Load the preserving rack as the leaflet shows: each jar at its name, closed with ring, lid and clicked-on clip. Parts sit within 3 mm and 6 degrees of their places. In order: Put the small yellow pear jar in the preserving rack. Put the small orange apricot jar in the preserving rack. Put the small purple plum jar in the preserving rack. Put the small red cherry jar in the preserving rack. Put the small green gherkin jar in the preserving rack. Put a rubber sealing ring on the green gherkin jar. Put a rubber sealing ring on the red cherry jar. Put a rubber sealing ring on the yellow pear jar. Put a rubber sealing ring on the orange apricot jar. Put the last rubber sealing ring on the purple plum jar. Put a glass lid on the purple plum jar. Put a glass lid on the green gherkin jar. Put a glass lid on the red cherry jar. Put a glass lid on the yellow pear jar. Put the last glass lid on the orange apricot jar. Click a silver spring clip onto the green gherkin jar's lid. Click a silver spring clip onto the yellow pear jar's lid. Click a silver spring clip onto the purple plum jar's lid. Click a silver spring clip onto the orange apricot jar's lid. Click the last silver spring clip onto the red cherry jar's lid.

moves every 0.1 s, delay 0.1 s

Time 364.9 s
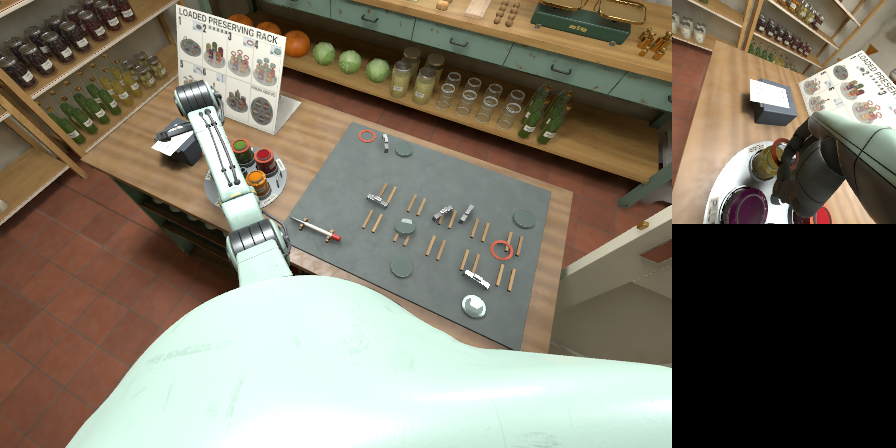C560 R414671406508599487455515588000t522545629i525565630m508554578r487550570e464631314 E483560

hold
hold
R500500500
R500501501
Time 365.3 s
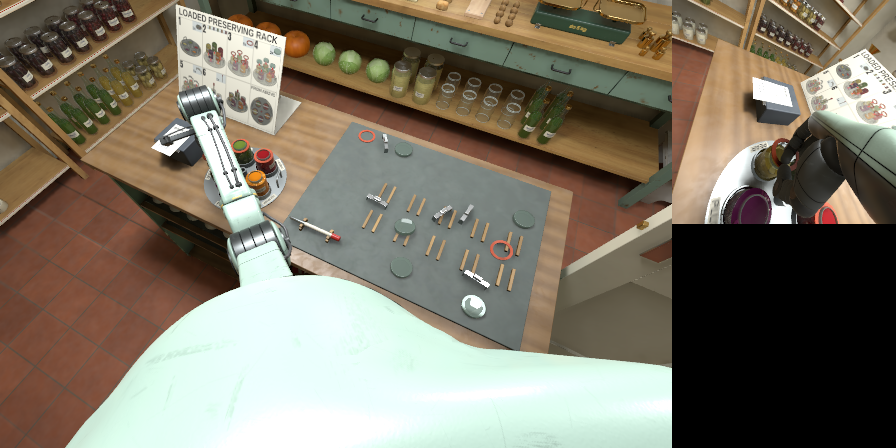C560 R414672406507599487454514588000t522545629i525565630m508554578r487550570e465632314 E483560

R501506502
R501511502
R501512501499500500500
R500510500
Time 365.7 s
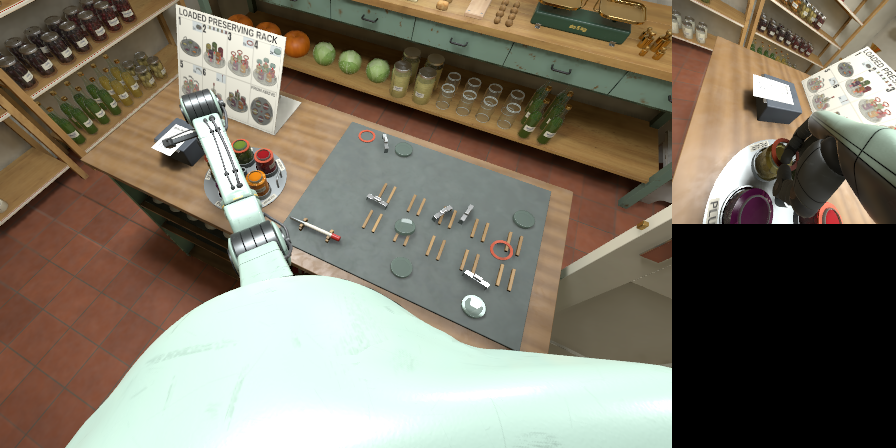C560 R414676407507599487454515588000t522545629i525565630m508554578r487550570e465632314 E483560

R500507500
R500505499i500498499
Rt500501500i500499500
Rt500499500i500501500
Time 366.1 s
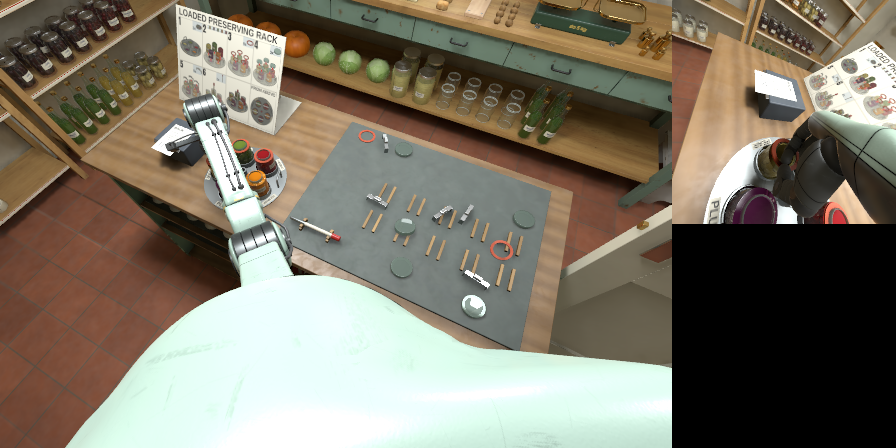C560 R414678407507599487454515588000t522545629i525565630m508554578r487550570e465632314 E483560

hold
Rt500498500i500502500
Rt500498500
Rt500496500i500504500
Ri499505500
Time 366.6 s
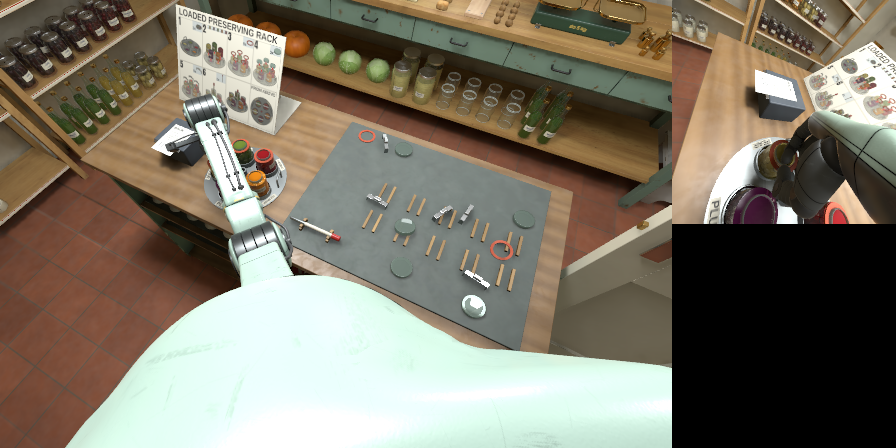C560 R414678407507599487454515588000t522543629i525567630m508554578r487550570e465633314 E483560

Rt500498500
hold
hold
R501500500
R501499500
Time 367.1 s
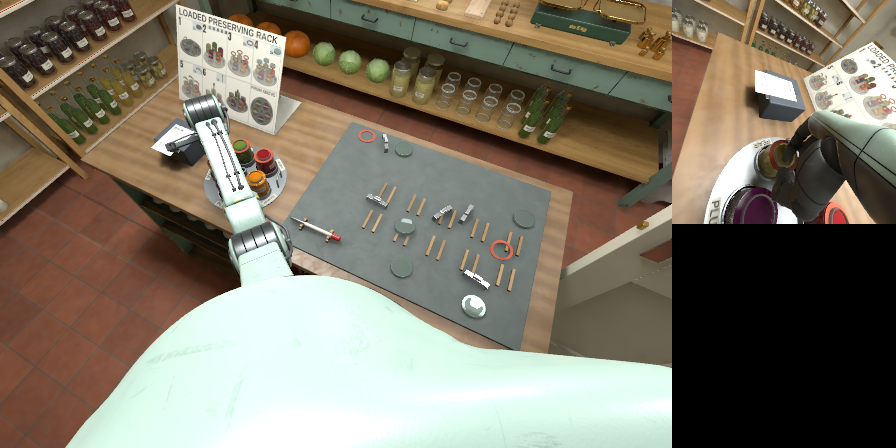C560 R414678407507599487454515588003t522540629i524571630m508554578r487550570e465633314 E483560

hold
Ri500501500m500499503r500499503
Rm500499506r500499506
Rm500499508r500499507
R500499500t500499500i499502501m500500507r500499506
